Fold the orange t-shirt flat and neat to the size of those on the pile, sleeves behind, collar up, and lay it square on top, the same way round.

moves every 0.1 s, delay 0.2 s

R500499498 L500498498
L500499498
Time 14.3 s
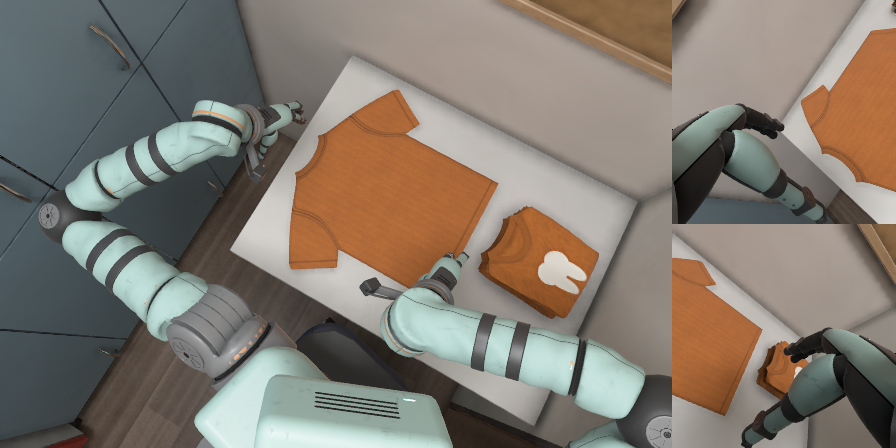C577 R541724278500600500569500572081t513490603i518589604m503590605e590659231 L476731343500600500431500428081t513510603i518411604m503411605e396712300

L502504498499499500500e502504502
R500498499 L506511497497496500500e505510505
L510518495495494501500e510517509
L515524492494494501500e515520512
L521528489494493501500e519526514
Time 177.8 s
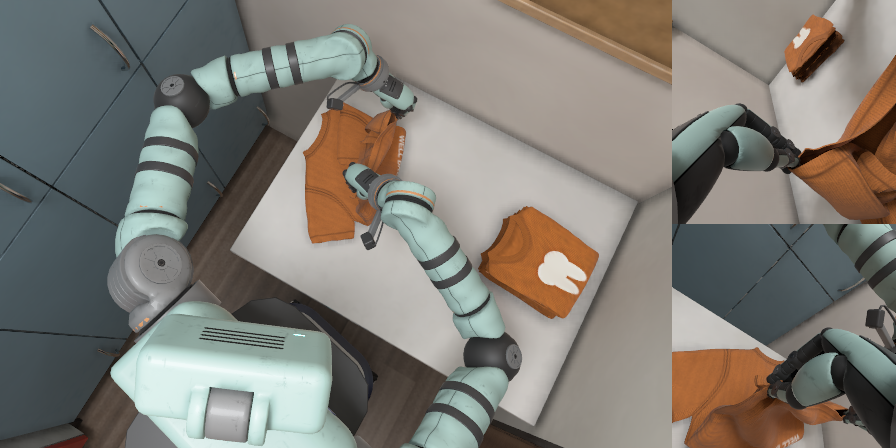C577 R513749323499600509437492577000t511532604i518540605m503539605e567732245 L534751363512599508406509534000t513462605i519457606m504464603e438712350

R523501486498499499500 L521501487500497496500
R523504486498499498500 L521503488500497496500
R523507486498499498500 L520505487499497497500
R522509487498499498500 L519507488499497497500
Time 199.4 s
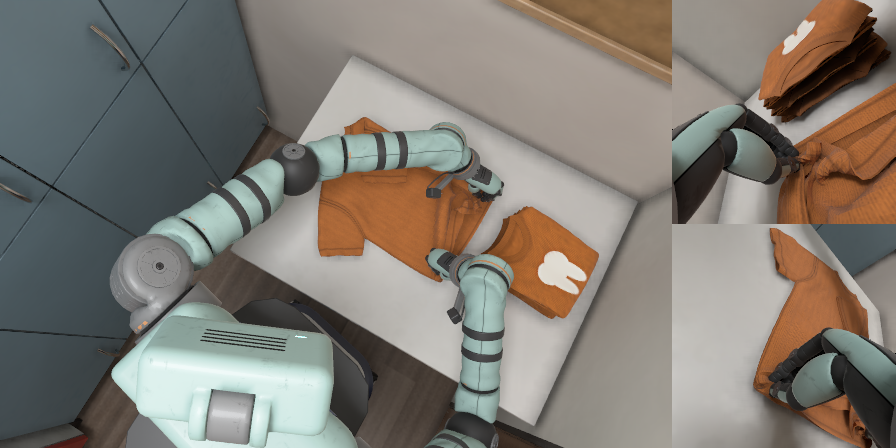C577 R555783290518598490434520573004t512531603i518547605m503548605e561761212 L579782330512599493405513527006t512469603i517451605m504448606e482727326

Rt500495500i500506500 Lt500506500i500495500m500497499
Rt500499500 Li500499500
L499498499i500501500
R500498499 L499498498t500499500
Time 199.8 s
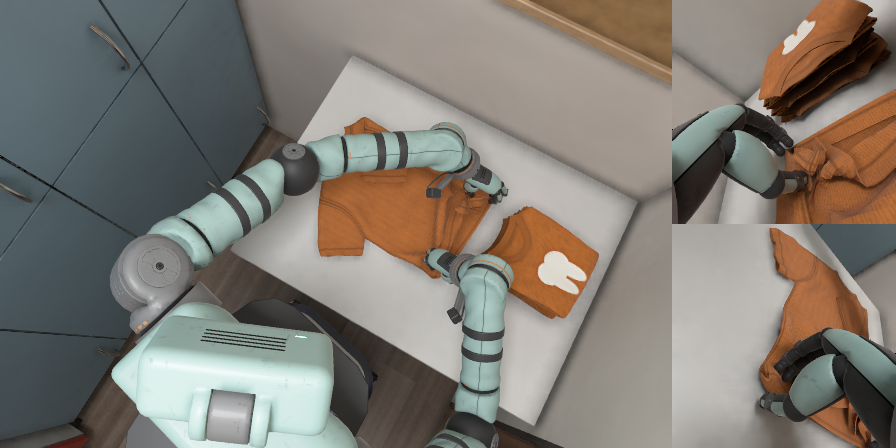C577 R555783290518598490434520573026t513520604i518559605m504557605e561761212 L579782330512599493405513527030t512482604i518439605m503440605e482727326

Rm499501500
L499499498t500498500
R500499499 Lt501494499i500503499m500502499
L499498498t501490498i500506499m500503499
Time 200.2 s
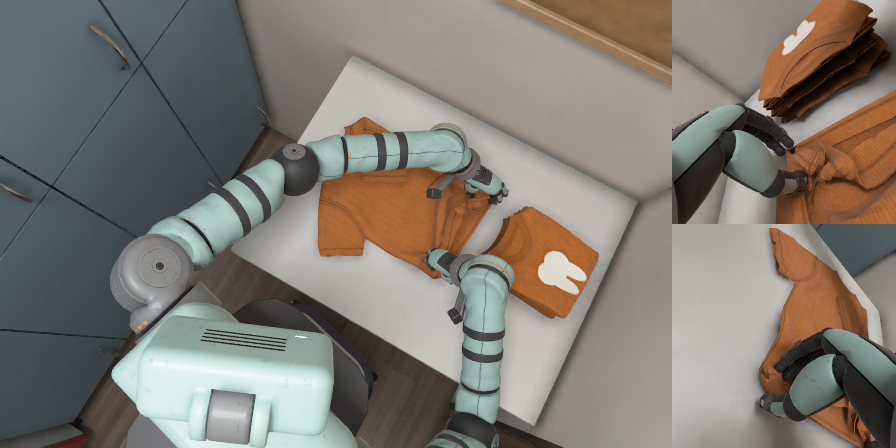C577 R555783290518598490434520573026t513520604i518559605m503558605e561761212 L579782330512599493405513527028t512481604i518440605m504440605e482727326

R500498499 L500496497
R501496499e498501502 L501492495t500496499i500503500m500502500
R502495498 L501488493t500500501
R502495497 L500485493t499509502i500495501m500498501
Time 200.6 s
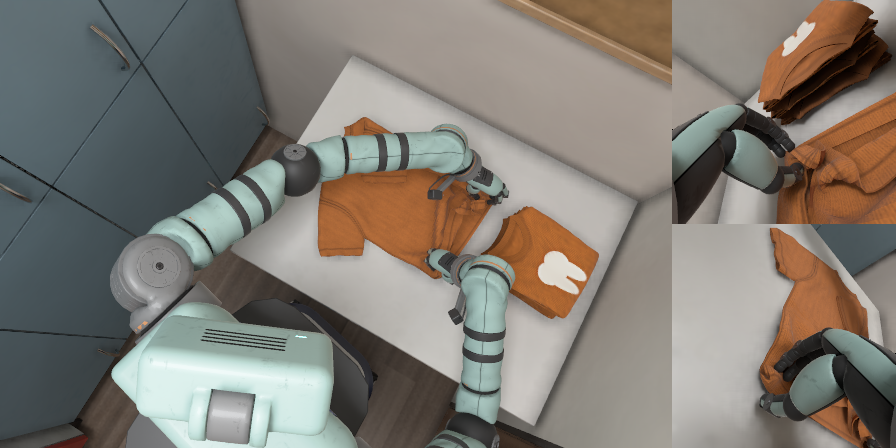C577 R556783290518598490434520573027t513520604i518559605m503558605e561762212 L580781329512599493405513527015t513472602i518446604m504443604e482727326

R503494497 L499482494501499501500m500497501
R503493498 L497478496503498502500
R503492498 L495477497503498502500
R501492498500501500500 L494480498503498502500
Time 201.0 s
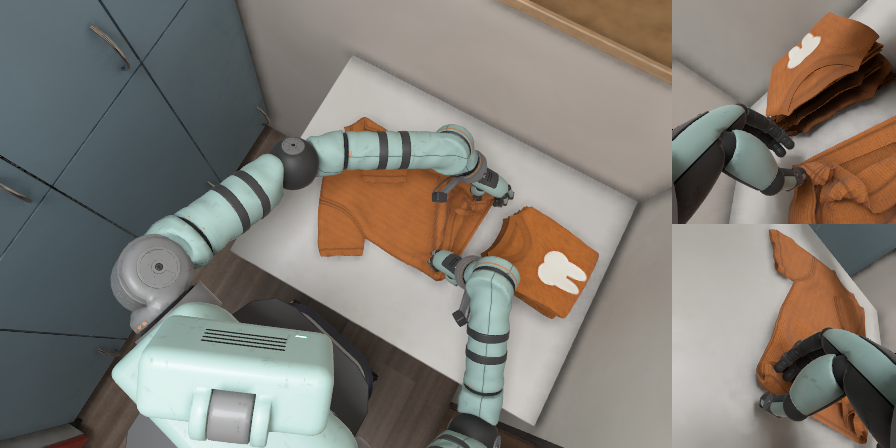C577 R558781289518598490434520573027t513520604i518559605m503558605e562761211 L580774326510599496404511525026t512480604i518441605m504441605e481723329

R500491499501501501500 L492484499503498503500
R500490499501501501500 L489489501502498502500
R500490500501502501500 L485492503501497501500e488492512
R499489501501503502500 L480493505501497501500
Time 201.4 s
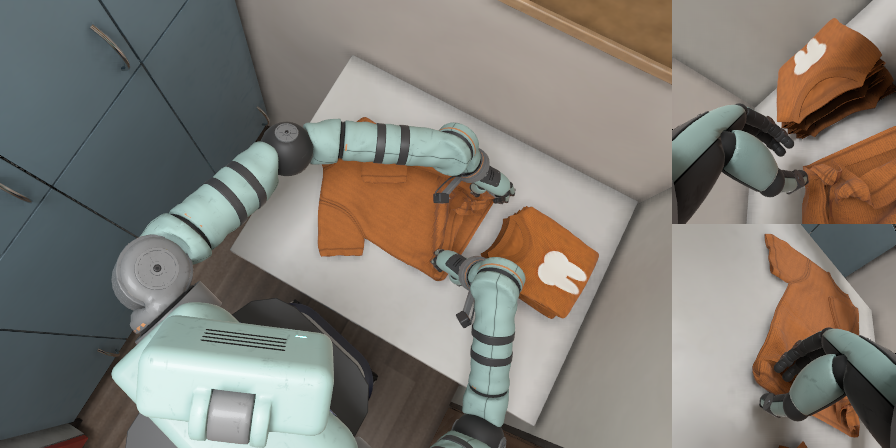C577 R558778288517598490435519574027t513520604i518559605m503558605e564759211 L577767327507600500403507523028t512481604i518441605m504440605e478718333

R499488501502503502500 L475493508501498501500
R499488500502502502500 L471494510501498501500
R499489500502502502500 L468494512501497501500
R499489501502503502500 L465494514501497501500
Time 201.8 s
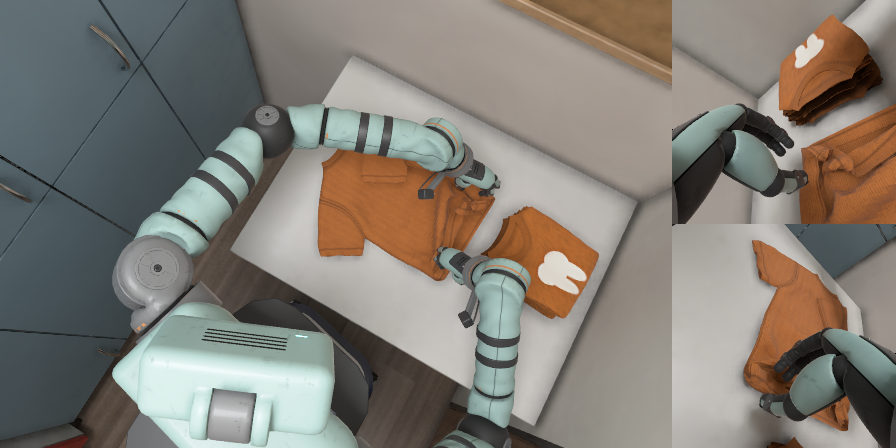C577 R558773289514599492438515577027t513520604i518559605m503558605e566758211 L566765330506600503402506519028t512481604i518441605m504440605e468715341

R499489502501503502500 L463496514501497501500
R500490502501502502500e500498504 L462497515501497501500
R500491502502503502500e498500503 L462497516501497501500
R499492502502504502500e498501502 L464497515501497501500
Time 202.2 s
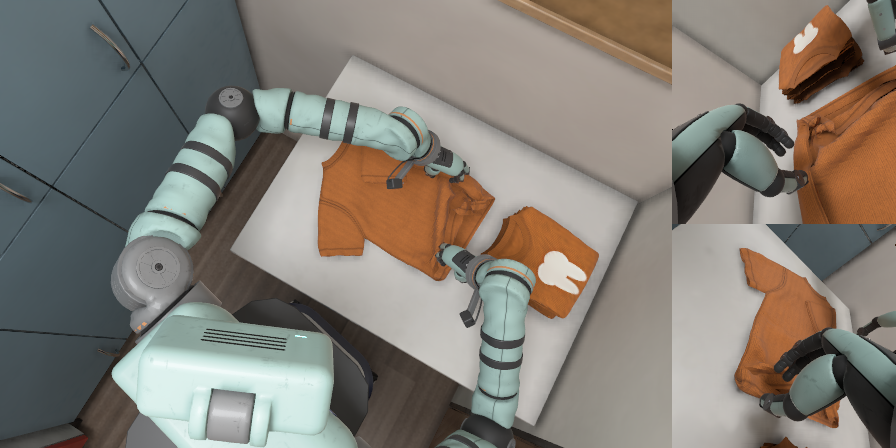C577 R558769290510599494440511580027t513520604i518559605m503558605e567757212 L551763337505600505401504514028t512481604i518441605m504440605e453713347

R498493502502504502500 L466498513500498501500
R497493503502504502500 L468499512500498501500
R497493504502504501500 L470500511500498501500
R497494504502504501500 L472501511500498501500
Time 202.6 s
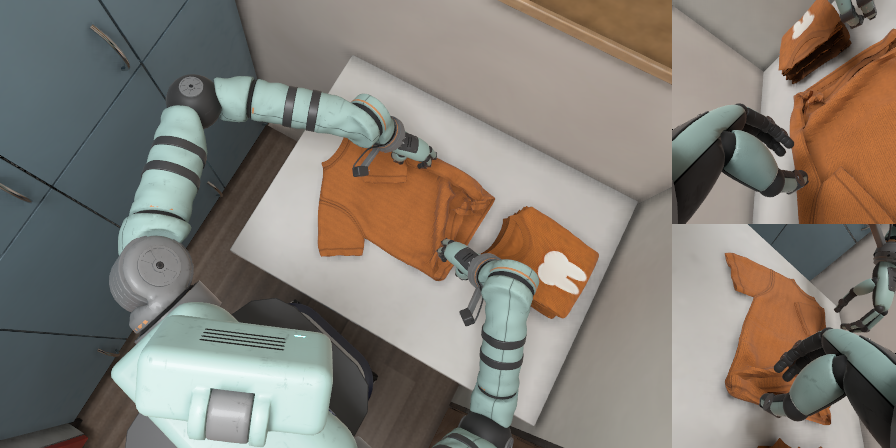C577 R558766291507600496445507583027t513520604i518559605m503558605e566757213 L535763344504600506401504510028t512481604i518441605m504440605e438711350

R496495505502503501500 L473503510
R496495505502503501500 L474505509500498500500
R496495505502504501500 L475505509
R496496505502504501500 L476506508500499500500
